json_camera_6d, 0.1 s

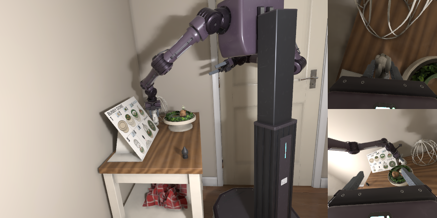R 339 -265 1193, -91 39 -14, -7 18 98, 110. L -70 51 1331, 9 83 55, 99 -11 1, 40. Base. Camera 448, -12 -96 -24
{"right": {"position": [0.339, -0.265, 1.193], "rotation": [-0.405, -0.904, 0.137, -0.072, 0.181, 0.981], "gripper": 0.110}, "left": {"position": [-0.070, 0.051, 1.331], "rotation": [-0.069, -0.550, 0.832, 0.993, -0.115, 0.007], "gripper": 0.040}, "base": [0.000, 0.000, 0.000]}

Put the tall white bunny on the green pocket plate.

{"right": {"position": [0.339, -0.265, 1.192], "rotation": [-0.405, -0.904, 0.136, -0.072, 0.180, 0.981], "gripper": 0.110}, "left": {"position": [-0.066, 0.006, 1.317], "rotation": [-0.040, -0.552, 0.833, 0.994, -0.110, -0.025], "gripper": 0.001}, "base": [0.000, 0.000, 0.000]}
